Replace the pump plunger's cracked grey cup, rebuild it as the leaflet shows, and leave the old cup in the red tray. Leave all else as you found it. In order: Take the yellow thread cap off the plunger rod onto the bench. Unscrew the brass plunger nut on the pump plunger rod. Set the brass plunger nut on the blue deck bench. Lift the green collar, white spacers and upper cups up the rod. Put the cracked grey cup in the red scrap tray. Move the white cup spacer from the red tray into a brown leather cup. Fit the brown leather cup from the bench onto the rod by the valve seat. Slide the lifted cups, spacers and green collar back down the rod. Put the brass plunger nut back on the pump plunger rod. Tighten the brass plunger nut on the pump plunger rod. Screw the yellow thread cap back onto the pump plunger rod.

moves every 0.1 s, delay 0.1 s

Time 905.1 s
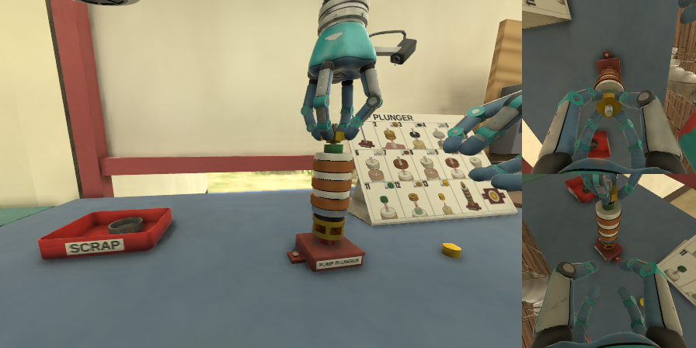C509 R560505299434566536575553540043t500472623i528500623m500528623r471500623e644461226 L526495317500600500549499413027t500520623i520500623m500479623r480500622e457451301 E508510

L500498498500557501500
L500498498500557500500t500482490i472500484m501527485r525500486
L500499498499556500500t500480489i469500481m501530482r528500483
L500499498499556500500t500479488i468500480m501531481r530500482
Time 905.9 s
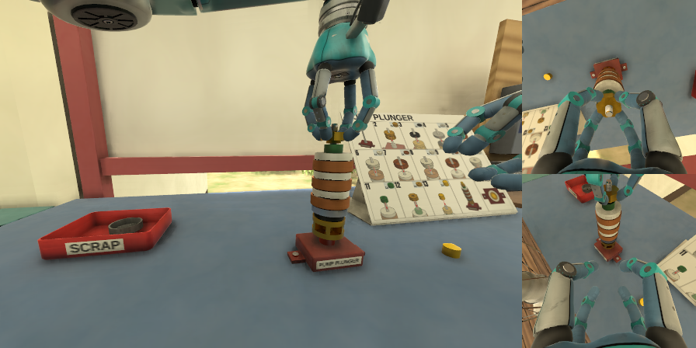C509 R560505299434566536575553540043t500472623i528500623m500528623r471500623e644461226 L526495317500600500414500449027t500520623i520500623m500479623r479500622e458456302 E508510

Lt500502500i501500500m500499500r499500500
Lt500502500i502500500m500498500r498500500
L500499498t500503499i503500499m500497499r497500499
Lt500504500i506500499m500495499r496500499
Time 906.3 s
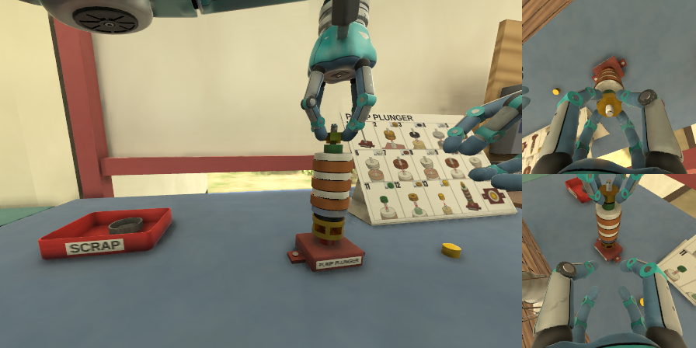C509 R560505299434566536575553540043t500472623i528500623m500528623r471500623e644461226 L526495317500600500410500457034t500523623i523500624m500476623r476500623e458456302 E508510

Lr496500500
Rt500501500i499500500m500499500r501500500 L500499499500499500500m500497500
R500500500499501500500t500504499i495500499m500496499r504500499 L500499499500485500500t500502500r499500500
R502501501497502499500t500511496i485500495m500485495r514500495 L500499500500463500500
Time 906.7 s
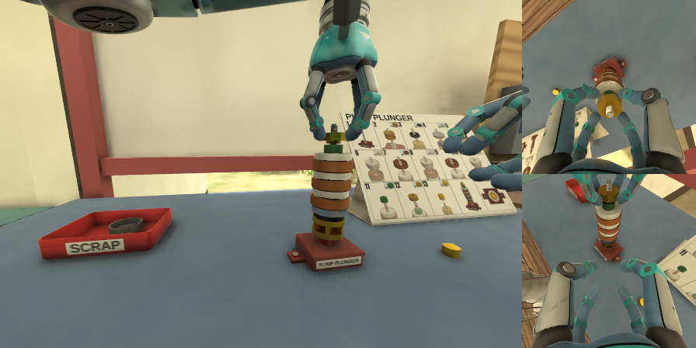C509 R560505299434566536575553540043t500472623i528500623m500528623r472500623e644461227 L526495317500600500411500454041t500527623i527500623m500473623r472500623e458456302 E508510

R504504504495503497500t500504499i494500499m500494499r505500499 L499498500501449499500
R506506506492505495500t500509497i488500495m500488495r512500496 L499498500501444499500
R507508507489507494500t500495502i507500502m500506502r494500502 L500499499500443500500e499491497
R507509508488508493500r494500503 L500499499500443500500
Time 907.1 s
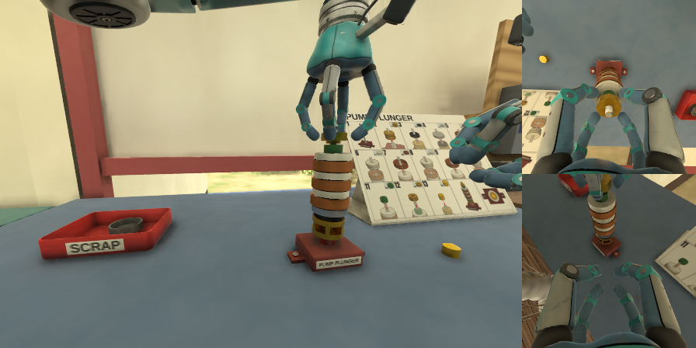C509 R562507301440573533580552530022t500481621i516500620m500517620r482500620e643462231 L526495317500600500465500406042t500528623i528500623m500472623r472500623e458453301 E508510

R508510509488508493500r492500503 L500498499501444499500
R508510509489509492500 L499498500501444499500
R508511509489510492500m500502501 L500498500500444499500
R508511509489510492500 L500498499500444500500
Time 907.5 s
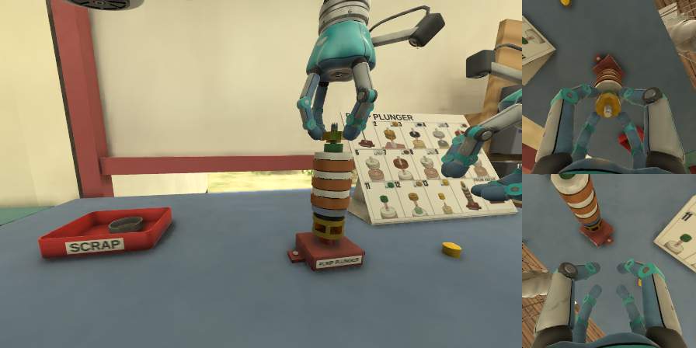C509 R567513306454585526589546508037t500474623i525500623m500525623r475500623e641462239 L526495317500600500555500417042t500528623i528500623m500472623r472500623e457450301 E508510

R508510509489510492500 L500499499500444500500
R508510508490510492500 L500499499501443500500
R508510508491510491500 L499498499501443499500
R508511509491510491500e489497520 L499498499501444499500
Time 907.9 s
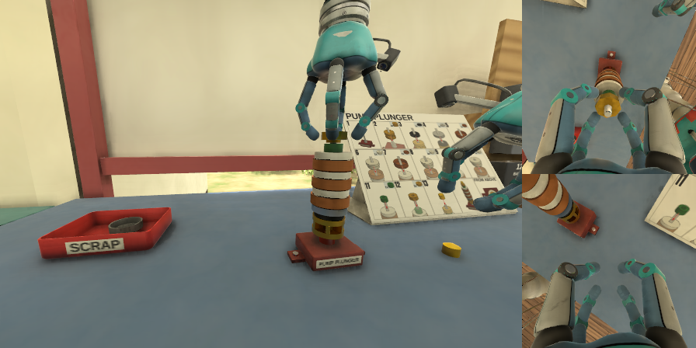C509 R571519310468593518593534488038t500474623i526500623m500526623r474500623e637463247 L526495317500600500599500486042t500528623i528500623m500472623r472500623e457447300 E508510

R508511509491510491500 L500498499500444499500
R508510509491511490500 L500499499500444500500
R508511509492511490500 L500499499500444500500
R507510509493511490500 L500498500501444500500
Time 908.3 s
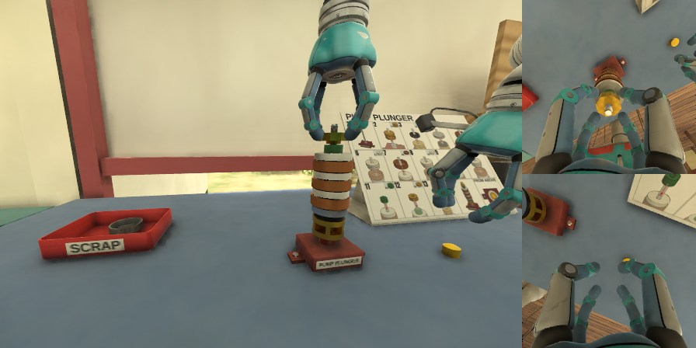C509 R574524313482598509594520471038t500474623i526500623m500526623r474500623e632462256 L526495317500600500583500555042t500528623i528500623m500472623r472500623e457444298 E508510

R508510508494511490500 L500498500501444499500
R507509508494510491500 L500498499501443499500
R505506506496507493500 L499499499500444500500e502489493
R504504503497505495500 L500499499500444500500
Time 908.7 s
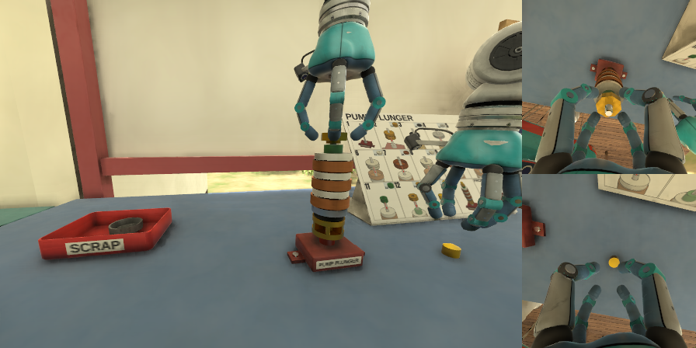C509 R577528317496600502590504456038t500474623i526500623m500526623r474500623e627463263 L526495317500600500515500599042t500528623i528500623m500472623r472500623e458440296 E508510

R502502501 L500498498500444499500
R500500500500501499500 L500498499501444499500
L499498500501443500500t500496500i496500500m500504500r504500500
R500498499 L500498499500444500500
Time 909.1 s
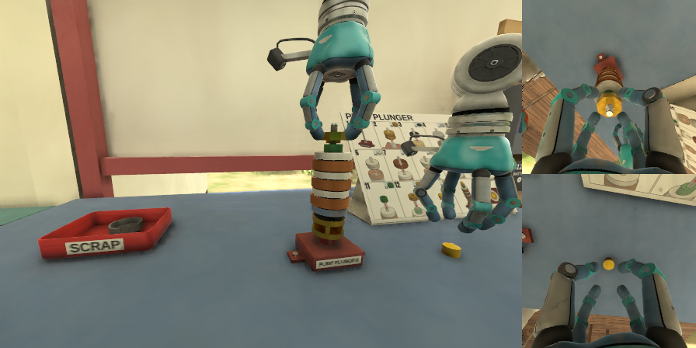C509 R578530318500600500588500453038t500474623i526500623m500526623r474500623e626463264 L526495317500600500429500570041t500527623i527500623m500473623r473500623e459436293 E508510

L500499499500458499500t500496500i496500500m500504500
L500499499500481499500t500496500i496500500m500504500r504500500
L499498499500495500500t500496500i496500500m500504500
Lt500496500i496500500m500505500r504500500
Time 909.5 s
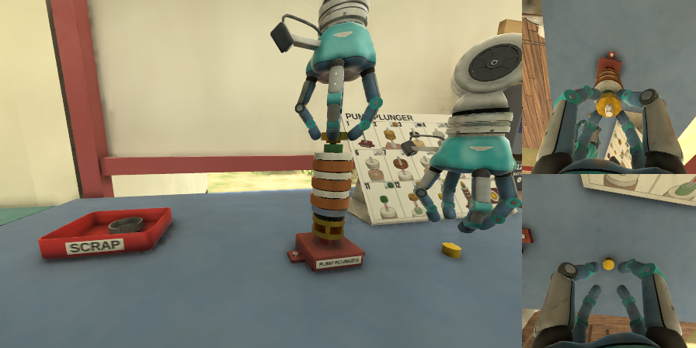C509 R578529318500600500588500453038t500474623i526500623m500526623r474500623e626463264 L526495317500600500408500539033t500523623i523500623m500477623r477500623e460434292 E508510

Lt500499499i498500499m500502499r502500499
L500499499500515500500t500491496i486500494m500515493r514500494
L500499499500538500500t500483491i475500486m500526485r525500486
L500499499500552501500t500478488i470500482m500531481r530500482
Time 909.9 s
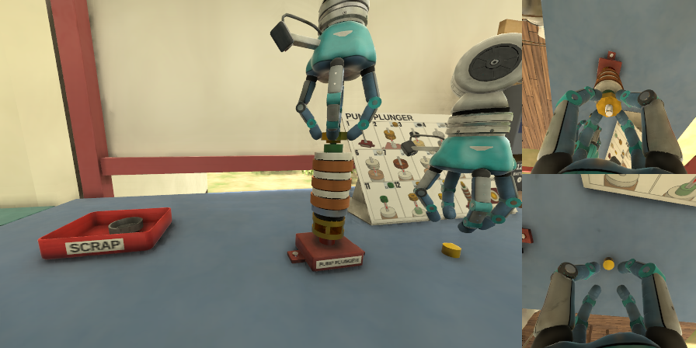C509 R578529318500600500588500453038t500474623i526500623m500526623r474500623e626463264 L526495317500600500420500561029t500521622i521500622m500479622r479500622e459435293 E508510

L500498499500556501500m500529482
L500498499500557500500t500480489r528500483
L500498499500557500500
L500498498500556501500
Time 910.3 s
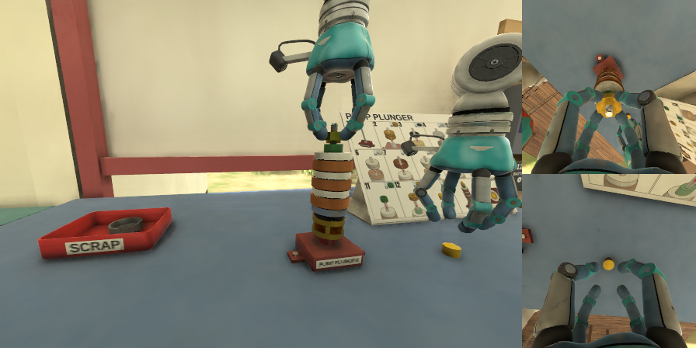C509 R578529318500600500588500453038t500474623i526500623m500526623r474500623e626463264 L526495317500600500481500598028t500520622i520500622m500479622r479500622e458440296 E508510

L500498498500556501500
L500498498499557500500
L500498498499557500500
L500498498500556501500
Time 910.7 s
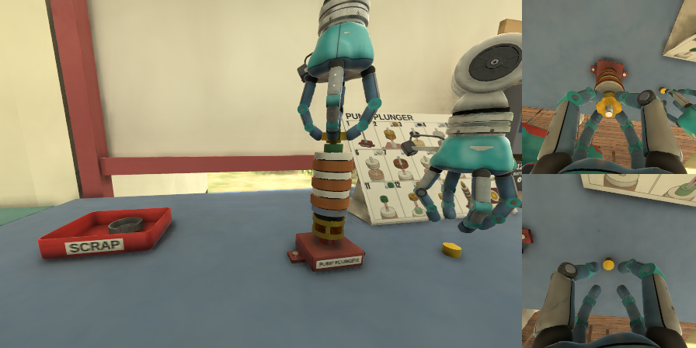C510 R578529318500600500588500453038t500474623i526500623m500526623r474500623e626463264 L526495317500600500560500580028t500520622i520500622m500479622r479500622e457444298 E508510

L500498498500556501500
L500498498500557500500
L500498498499557500500
L500498498500556501500e500506502
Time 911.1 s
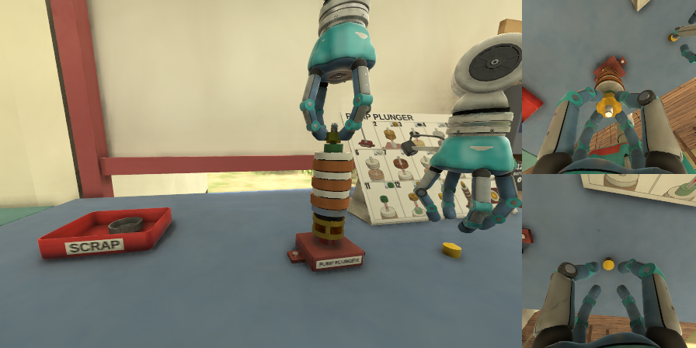C510 R578529318500600500588500453038t500474623i526500623m500526623r474500623e626463264 L526495317501600500600499509028t500520622i520500622m500479622r479500622e457448300 E508510

L500498498500556501500
L500498498500556500500
L500498498499557500500
L500498498500557501500
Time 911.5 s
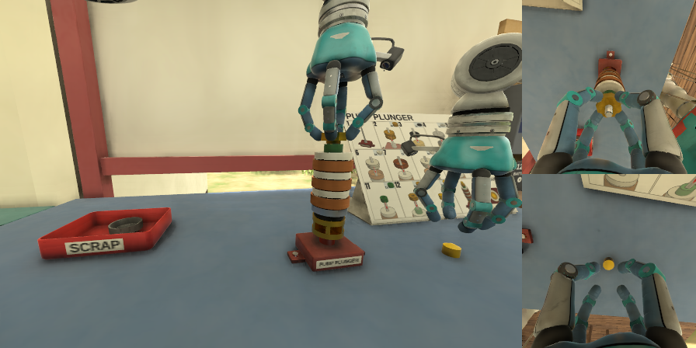C510 R578529318500600500588500453038t500474623i526500623m500526623r474500623e626463264 L526495317501600500574500432027t500520622i520500622m500479622r479500622e457451301 E508510

L500498498500557501500
L500498498500557500500
L500498498499556500500
L500498498500556501500
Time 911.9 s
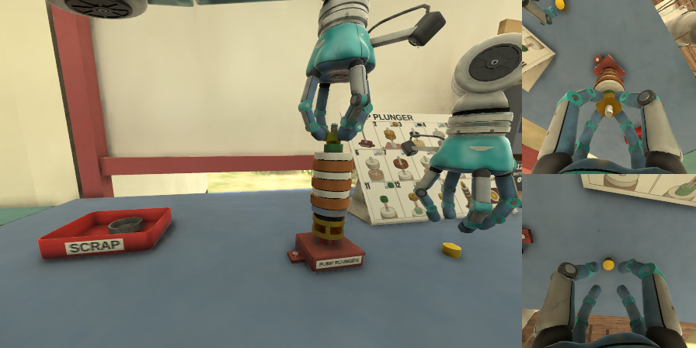C510 R578529318500600500588500453038t500474623i526500623m500526623r474500623e626463264 L526495317501600500498500400027t500520622i520500622m500479622r479500622e457454302 E508510

L500498498500556501500
L500498498500557500500
L500498498500557500500t500481490i473500484m500528484r527500485
L500498498500542500500t500491496i486500494m500514494r514500494
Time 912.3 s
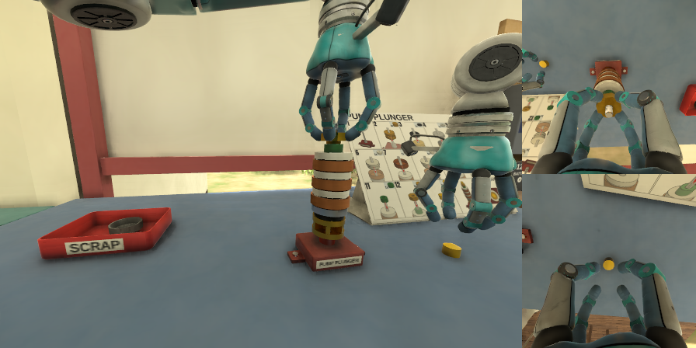C510 R578529318500600500588500453038t500474623i526500623m500526623r474500623e626463264 L526495317500600500425500434027t500520622i520500622m500479622r479500622e458456302 E508510

L500498498500519500500t500501500i500500501m500500501r501500500
Lt500502500i501500500m500499500r499500500
Lt500502500i503500500m500498500r498500500
L500499498t500503500i503500499m500497499r497500499
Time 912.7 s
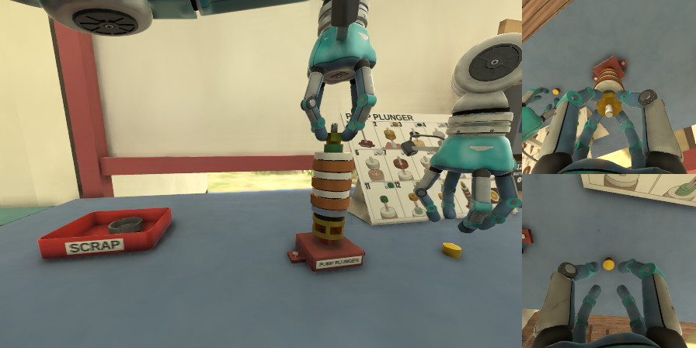C509 R578529318500600500588500453038t500474623i526500623m500526623r474500623e626463264 L526495317500600500410500457032t500523622i522500623m500477623r477500623e458456302 E508510

hold
Rt500501500m500499500r501500500
R500503499t500502499i497500499m500496499r504500499 L500499499500486500500
R500510499t500506498i491500498m500490497r509500497 L500499499500464500500i502500500m500499500
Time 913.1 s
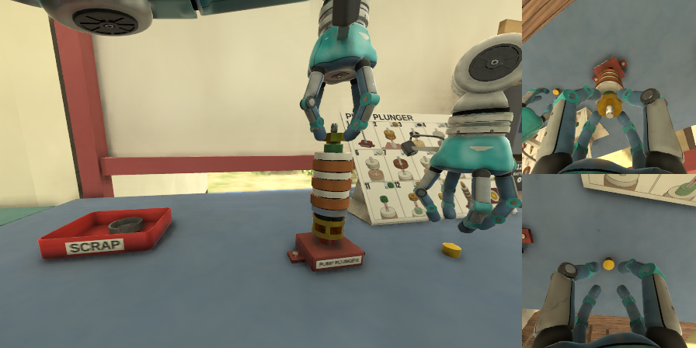C509 R578530318500600500588500453037t500475623i526500623m500525623r475500623e626464264 L526495317500600500411500455037t500525623i524500622m500475622r474500622e458456302 E508510

R500517500t500502499i498500499m500497499r503500499 L500498500500450500500t500501501i502500501m500498501r499500501
R500521500t500498501i502500501m500501501r498500501 L500498500501446500500t500502501i502500501
R499519500t500502502i499500502m500499502r501500502 L500499499501446500500e499493498
R500513499t500508501 L499499499500446500500t500501500i501500500r499500500
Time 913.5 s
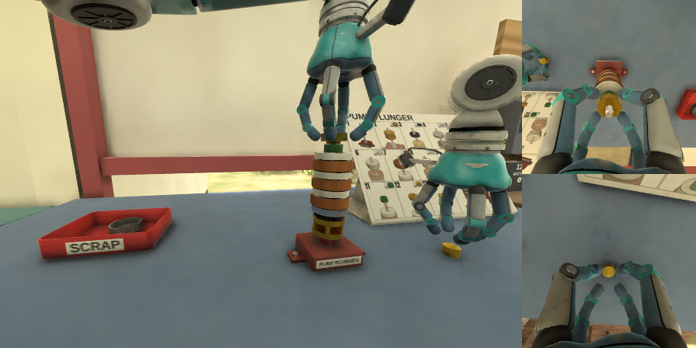C509 R578538318500600500588500453031t500476622i523500622m500521622r478500622e626468265 L526495317500600500463500407040t500526623i527500623m500473623r473500623e458454302 E508510

R500506499t500505500i496500500m500495500r504500500 L499498499500445499500r499500500
R500502499t500505500i494500500m500495500r505500500 L500498499501445499500
Rt500503499i496500498m500496498r504500498 L500498499501445500500
Rt500510495i486500493m500486493r514500493 L500499499500446500500
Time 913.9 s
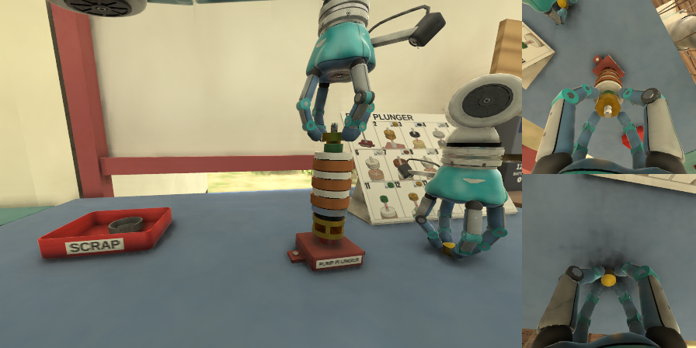C509 R578541318500600500588500453020t500483623i518500623m500517623r482500623e626469265 L526495317500600500542500409041t500527623i527500623m500473623r472500623e457451301 E508510

Rt500503499i496500499m500496499r504500499 L500499499500446499500
Rt500506497i492500497m500490496r509500497 L499498500501446499500
R500498499500499500500t500511494i485500492m500483491r516500492 L499498499501445500500e500489496
Rt500513493i483500491m500482490r517500490 L500498499500445500500
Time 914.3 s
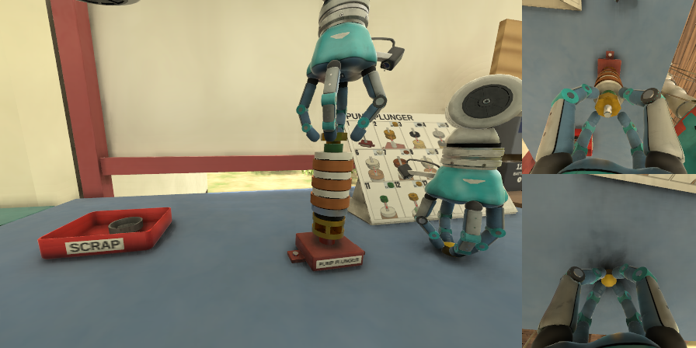C509 R578541318500600500588500453016t500485622i515500622m500515623r485500622e626469265 L526495317500600500595500467041t500527623i527500623m500473623r472500623e457448300 E508510

Rt500511495i486500493m500484492r515500492 L500498499500446499500
Rt500510495m500485492r514500493 L500499500501446499500
R499495500i487500493r513500493 L499499500501446500500
R500490499t500509496i488500494m500486493r513500494 L500498499500445500500
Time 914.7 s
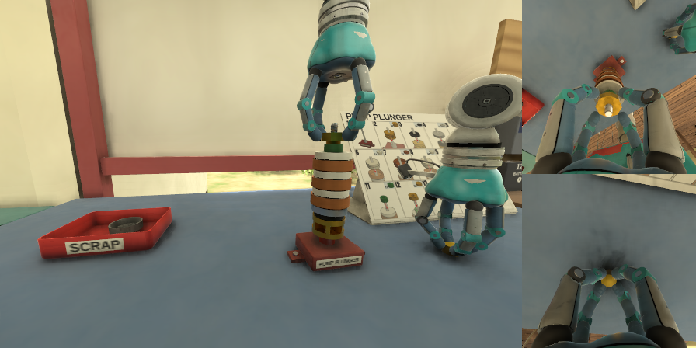C509 R578541318500600500589500454015t500486622i514500622m500515622r485500622e626469265 L526495317500600500589500546041t500527623i527500623m500473623r472500623e457445298 E508510

R500481499i489500495m500487494r512500494 L500498499500445499500
R499470499t500508496 L500499499500446499500
R499467499i490500495m500488494r511500495 L500498499501446500500
R500472499t500507496m500489494r510500495 L500498499501446500500
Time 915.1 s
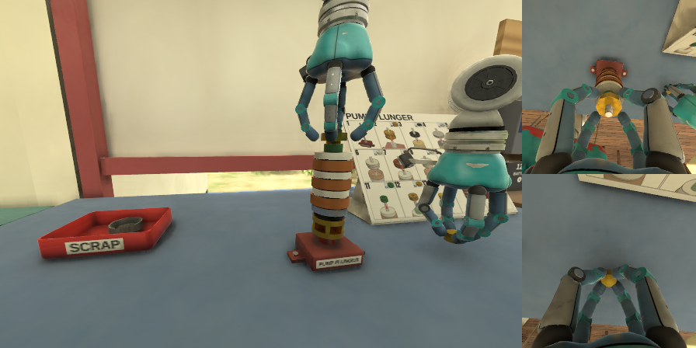C509 R578531318500600500589500454016t500485623i515500622m500515623r485500622e626464264 L526495317500600500528500596041t500527623i527500623m500473623r472500623e458441297 E508510

R500483499t500507497i491500496m500490495r509500496 L500499499500446500500
R500493499i492500496e499494500 L499499499500446499500e502489493
L500498499501445499500
R500498499 L500497499501445500500t500499500m500501500
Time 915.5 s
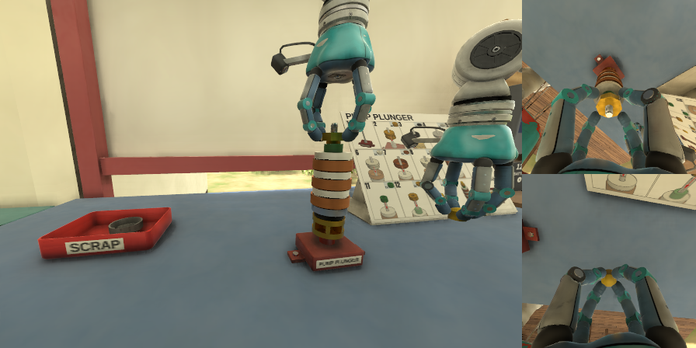C510 R578526318500600500589500454016t500485623i515500622m500515622r485500622e626461263 L526495317500600500450500587041t500527623i527500623m500473623r472500623e459437294 E508510

Rt500506497m500491496r508500496 L500498499500446500500t500495500i495500500m500506500r504500500
L500499500500446499500
Ri493500497m500492496 L499499500500460499500t500495500m500506500r504500500
L499498499500481500500t500495500i495500500m500506500r504500500
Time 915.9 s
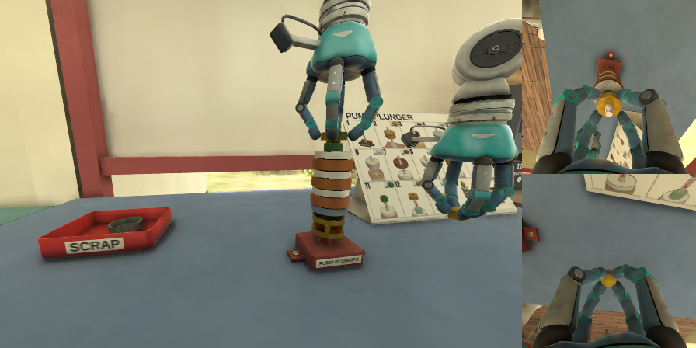C509 R578525318500600500589500454016t500485623i515500622m500515623r485500622e626461264 L526495317500600500402500521032t500523623i523500623m500477624r476500623e460433291 E508510

Rr507500497 Lt500497500i495500500m500501499r504500500
L500499499t500500499i499500500r504500500
Lt500497499i497500499m500505498r501500500
L500499499500514500500t500486494i482500492m500520491r515500493
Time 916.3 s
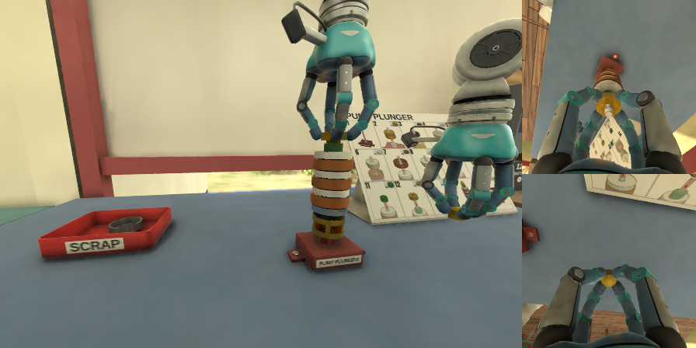C509 R578525318500600500589500454016t500485623i515500622m500515623r485500622e626461264 L526495317500600500401500517031t500522623i522500624m500477624r478500623e460433291 E508510

L500499499500534500500t500477488i470500482m500532482r528500483
L500499499500548500500
L500499499500552500500
L500498499500552501500
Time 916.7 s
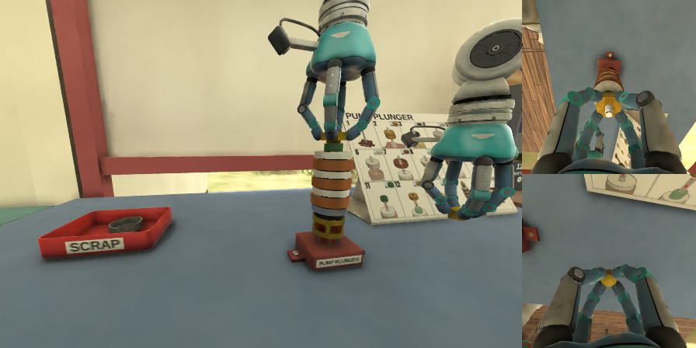C509 R578525318500600500589500454016t500485623i515500622m500515623r485500622e626461264 L526495317500600500423500564027t500520623i520500623m500479623r480500622e459436294 E508510

L500498498500552501500
L500499498500551500500
L500499498499551500500
L500498498500552501500r526500485
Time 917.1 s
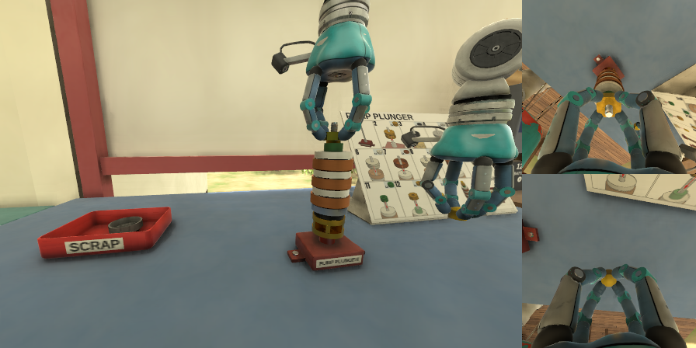C509 R578525318500600500589500454016t500485623i515500622m500515623r485500622e626461263 L526495317500600500489500599027t500520623i520500623m500480623r480500622e458440296 E508510

L500499498500552501500t500476486i469500479m500533479r530500481
L500499498500552500500t500474484i466500476m500536476r533500478
L500499498499552500500t500472481i463500472m500538472r535500474
L500499498499552501500
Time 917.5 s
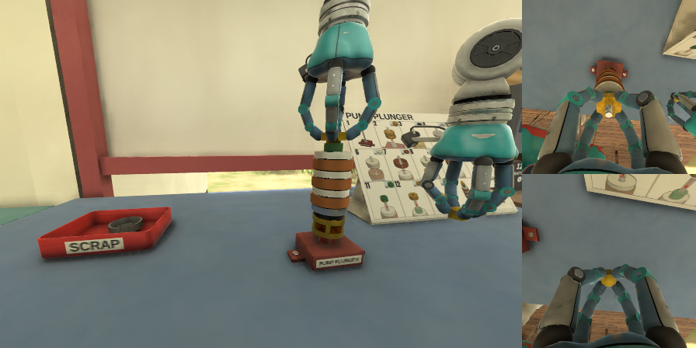C509 R578525318500600500589500454016t500485623i515500622m500515623r485500622e626461263 L526495317500600500568500573026t500520623i520500623m500480623r480500622e457444298 E508510

L500499498500552501500t500472482r535500475
L500498498500552500500
L499498498499552500500
L500499498500552500500
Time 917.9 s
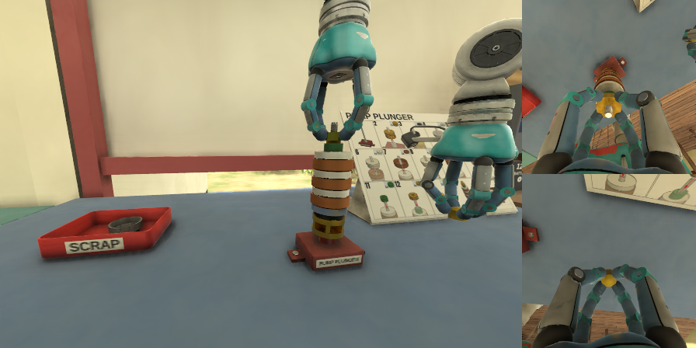C509 R578525318500600500589500454016t500485623i515500622m500515623r485500622e626461263 L526495317500600500599500515026t500519623i520500623m500480623r480500622e457448300 E508510

L500499498500552500500t500475484i466500476m500536476r532500478e500504502
L500498498500552501500t500473482i463500472m500538472r535500475
L500499498500552501500t500472482
L500499498499552500500
